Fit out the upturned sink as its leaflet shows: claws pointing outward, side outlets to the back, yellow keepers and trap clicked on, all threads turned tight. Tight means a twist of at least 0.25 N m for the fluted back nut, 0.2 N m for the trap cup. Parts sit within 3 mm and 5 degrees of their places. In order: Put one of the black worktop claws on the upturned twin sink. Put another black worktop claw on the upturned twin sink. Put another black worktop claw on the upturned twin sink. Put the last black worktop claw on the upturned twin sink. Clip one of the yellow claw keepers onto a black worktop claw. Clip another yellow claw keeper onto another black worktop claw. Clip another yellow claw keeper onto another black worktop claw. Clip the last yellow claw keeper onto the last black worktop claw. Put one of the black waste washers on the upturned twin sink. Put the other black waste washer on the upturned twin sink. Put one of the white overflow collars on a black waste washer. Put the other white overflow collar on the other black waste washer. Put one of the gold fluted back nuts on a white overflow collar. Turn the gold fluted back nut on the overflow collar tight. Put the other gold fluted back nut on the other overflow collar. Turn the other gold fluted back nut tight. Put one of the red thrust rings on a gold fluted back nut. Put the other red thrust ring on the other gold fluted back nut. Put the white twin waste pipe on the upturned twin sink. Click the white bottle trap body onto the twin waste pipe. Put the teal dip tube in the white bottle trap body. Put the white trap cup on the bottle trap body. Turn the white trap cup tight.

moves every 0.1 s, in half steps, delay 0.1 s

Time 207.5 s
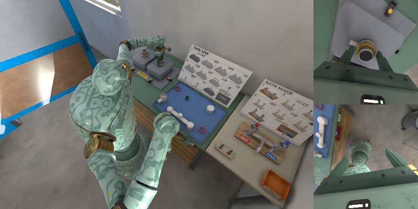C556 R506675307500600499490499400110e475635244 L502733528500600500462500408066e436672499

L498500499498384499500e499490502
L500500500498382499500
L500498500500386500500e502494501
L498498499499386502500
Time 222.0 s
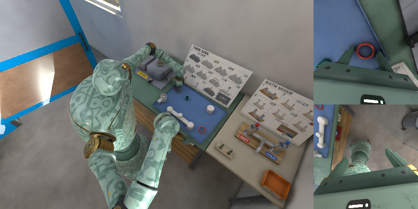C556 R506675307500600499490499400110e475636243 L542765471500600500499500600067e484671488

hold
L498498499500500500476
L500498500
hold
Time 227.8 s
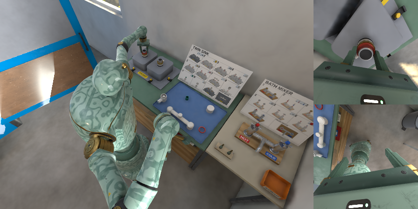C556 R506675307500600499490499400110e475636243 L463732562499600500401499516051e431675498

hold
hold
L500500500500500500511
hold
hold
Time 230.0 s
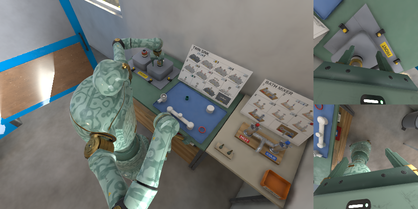C556 R506675307500600499490499400110e476636244 L500725498499600501400499502065e430668499

L562520385498494499500
L563518386498494499500
L563518386500494500500
L562518385500492500500
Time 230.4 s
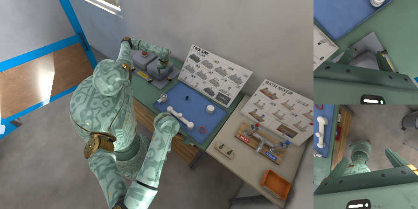C556 R506675307500600499490499400110e476636244 L514729474499600500400499497065e450666500

L563518388498492499500
L563518388498492499500e618502468
L562518390500494500500e616500459
L564518389501494498500e617500446
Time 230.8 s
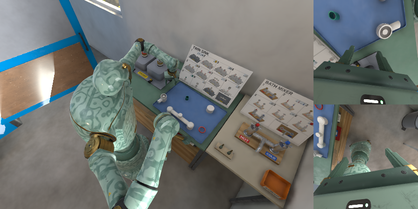C556 R506675307500600499490499400110e476636244 L526733453499600500400499492065e469667496

L562518390500492500500
L564516391499492497500
L564518389499494497500
L564518391501494498500
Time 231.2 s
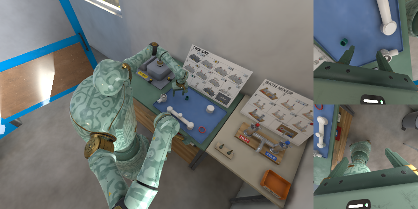C556 R506675307500600499490499400110e476636244 L541738426499600500401499486065e498669477

L564518389501492498500
L564518389499492497500
L564518389499494497500
L564518391499494497500
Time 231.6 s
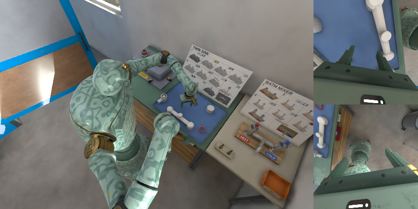C556 R506675307500600499490499400110e476636244 L553742405499600501402499481065e511671461

L561518396499494497500
L555516409499494497500
L545514426499494497500
L533510447
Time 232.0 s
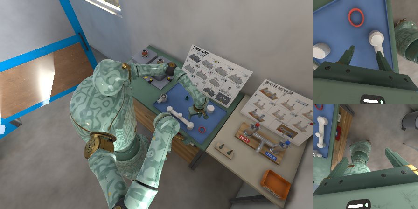C556 R506675307500600499490499400110e476636244 L565746382499600501403499477065e520675435

L524506467
L514502484
hold
hold
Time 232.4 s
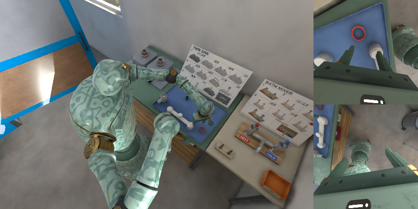C556 R506675307500600499490499400110e476636244 L570748373499600500403499475065e521678423

hold
hold
hold
B501499501
B504493505
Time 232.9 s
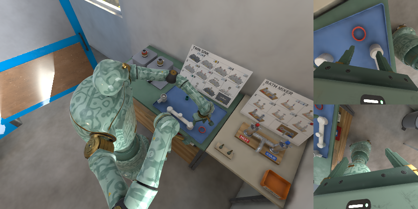C556 R506675307500600499490499400110e475636243 L571748374500600500403500475065e521678424

B510485511
B515477517
B518473521
B519471522
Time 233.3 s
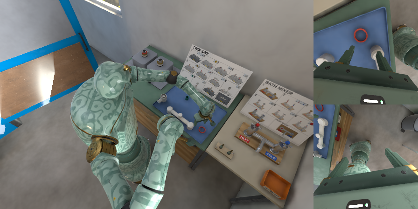C556 R511675304500600499493499400110e482636239 L573748372500600500404500472065e522678421

B519472522
B516476518
B511483513
B505492506
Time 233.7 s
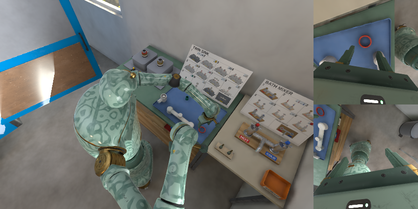C556 R521675297500600499500499400110e497636231 L580748369500600500406500466065e525678415

L497498503
hold
hold
hold
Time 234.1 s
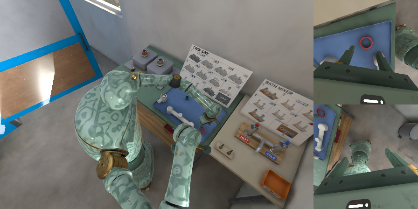C556 R523675296500600499501499400110e499636230 L580748369500600500406500465065e526678413

hold
hold
L497530501
L496560498
